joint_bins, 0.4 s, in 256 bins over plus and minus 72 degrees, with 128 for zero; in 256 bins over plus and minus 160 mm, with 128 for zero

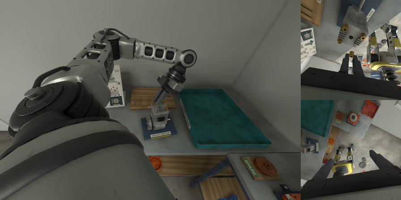R joints 159 38 -121 91 -40 107 -134, 346 -208 541, 0 0 -100, 0 -100 0, 110. L joints 103 61 -108 104 112 -110 32, 320 318 242, -55 11 -83, -20 -98 1, 12. Torso joints 474. Base. Head 53 42. Camera 90 66 554, 45 59 -67, 80 -60 0

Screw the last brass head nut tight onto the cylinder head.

128 128 128 128 128 128 128 255 125 128 127 129 127 131 131 16 127 128 128 128 128 128
